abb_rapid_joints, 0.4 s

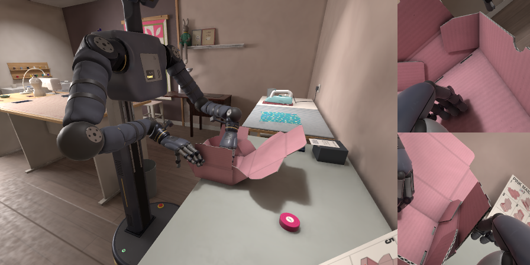R joints 39 45 -108 132 -32 -97 105, 354 -142 936, 40 -2 -91, 91 -8 40, 96, tips 15 -12 123, 21 108 123, 4 106 126, -12 107 121, -28 104 102. L joints 26 21 -44 89 62 -71 -53, 451 32 877, 0 0 -100, -2 100 0, 63, tips 15 -10 124, 21 -87 125, 4 -89 125, -13 -90 121, -28 -91 108. Torso joints 834. Base. Camera 637 -700 1316, -37 85 -37, 92 39 -1
T_ROB_R: MoveAbsJ [39.3,44.8,-107.5,132.1,-32.3,-97.1,105.2], vmax, fine, tool0;
T_ROB_R: g_MoveTo 96.0;
T_ROB_R: Set_thumb [15.1,-12.0,123.1];
T_ROB_R: Set_index [21.3,108.3,123.2];
T_ROB_R: Set_middle [4.5,106.1,125.7];
T_ROB_R: Set_ring [-12.4,106.7,121.5];
T_ROB_R: Set_little [-27.8,104.3,102.3];
T_ROB_L: MoveAbsJ [26.5,21.1,-44.1,89.2,61.7,-70.8,-52.6], vmax, fine, tool0;
T_ROB_L: g_MoveTo 62.7;
T_ROB_L: Set_thumb [15.0,-10.4,124.0];
T_ROB_L: Set_index [21.1,-87.1,125.3];
T_ROB_L: Set_middle [4.3,-89.0,124.7];
T_ROB_L: Set_ring [-12.7,-90.0,121.3];
T_ROB_L: Set_little [-27.6,-91.1,108.1];
Set_torso [833.8];
Set_base [0.0,0.0,0.0];

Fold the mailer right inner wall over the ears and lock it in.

T_ROB_R: MoveAbsJ [32.0,34.3,-95.1,126.4,-29.3,-109.5,101.4], vmax, fine, tool0;
T_ROB_R: Set_thumb [15.1,-12.1,123.2];
T_ROB_R: Set_index [21.3,106.3,124.2];
T_ROB_R: Set_middle [4.5,106.0,125.7];
T_ROB_R: Set_ring [-12.4,106.6,121.1];
T_ROB_R: Set_little [-27.8,104.5,102.3];
T_ROB_L: MoveAbsJ [25.7,20.9,-44.3,86.5,61.8,-69.5,-54.8], vmax, fine, tool0;
T_ROB_L: g_MoveTo 68.5;
T_ROB_L: Set_thumb [14.8,-5.9,124.9];
T_ROB_L: Set_index [20.7,-88.1,125.5];
T_ROB_L: Set_middle [4.3,-89.1,124.8];
T_ROB_L: Set_ring [-12.7,-89.8,121.3];
Set_torso [832.9];
